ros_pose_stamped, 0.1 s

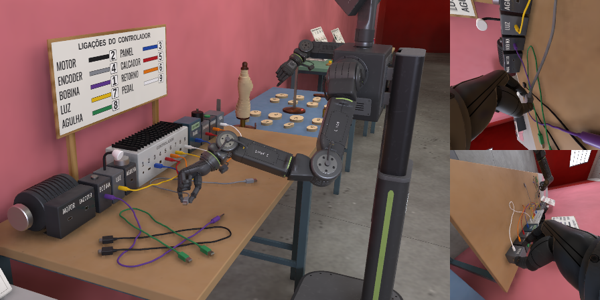R 450 -368 224, 58 5 -81, -9 100 0, 14, tips 12 21 104, 13 58 105, 6 36 62, -8 34 55, -18 33 50. L 412 629 70, -19 68 -71, -96 -29 -3, 3, tips 12 -29 104, 14 -50 105, 6 -38 53, -9 -36 47, -18 -35 43. Base. Camera -164 1731 652, 36 -87 -33, -92 -39 2
right_pose: {position: {x: 0.4505, y: -0.3682, z: 0.2235}, orientation: {x: -0.044, y: 0.952, z: 0.012, w: 0.304}}
right_gripper: {position: 0.0137}
right_thumb: {thumb_x: 0.0125, thumb_y: 0.0207, thumb_z: 0.1044}
right_index: {index_x: 0.0127, index_y: 0.0577, index_z: 0.1054}
right_middle: {middle_x: 0.0057, middle_y: 0.0363, middle_z: 0.0617}
right_ring: {ring_x: -0.0083, ring_y: 0.0336, ring_z: 0.0555}
right_little: {little_x: -0.0181, little_y: 0.0330, little_z: 0.0500}
left_pose: {position: {x: 0.4121, y: 0.6289, z: 0.0703}, orientation: {x: -0.747, y: 0.545, z: 0.299, w: 0.236}}
left_gripper: {position: 0.0026}
left_thumb: {thumb_x: 0.0117, thumb_y: -0.0287, thumb_z: 0.1039}
left_index: {index_x: 0.0135, index_y: -0.0500, index_z: 0.1048}
left_middle: {middle_x: 0.0057, middle_y: -0.0378, middle_z: 0.0529}
left_ring: {ring_x: -0.0085, ring_y: -0.0356, ring_z: 0.0473}
left_little: {little_x: -0.0181, little_y: -0.0347, little_z: 0.0428}
base: {forward: 0.0000, left: 0.0000, turn_left: 0.000}

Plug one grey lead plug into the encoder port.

right_pose: {position: {x: 0.4504, y: -0.3683, z: 0.2235}, orientation: {x: -0.044, y: 0.952, z: 0.013, w: 0.304}}
right_gripper: {position: 0.0142}
right_thumb: {thumb_x: 0.0126, thumb_y: 0.0207, thumb_z: 0.1044}
right_index: {index_x: 0.0125, index_y: 0.0569, index_z: 0.1053}
right_middle: {middle_x: 0.0057, middle_y: 0.0364, middle_z: 0.0619}
right_ring: {ring_x: -0.0083, ring_y: 0.0335, ring_z: 0.0555}
right_little: {little_x: -0.0176, little_y: 0.0332, little_z: 0.0495}
left_pose: {position: {x: 0.4168, y: 0.6335, z: 0.0716}, orientation: {x: -0.711, y: 0.588, z: 0.289, w: 0.256}}
left_gripper: {position: 0.0000}
left_thumb: {thumb_x: 0.0142, thumb_y: -0.0463, thumb_z: 0.0969}
left_index: {index_x: 0.0165, index_y: -0.0331, index_z: 0.0973}
left_middle: {middle_x: 0.0057, middle_y: -0.0378, middle_z: 0.0524}
left_ring: {ring_x: -0.0086, ring_y: -0.0362, ring_z: 0.0467}
left_little: {little_x: -0.0178, little_y: -0.0347, little_z: 0.0428}
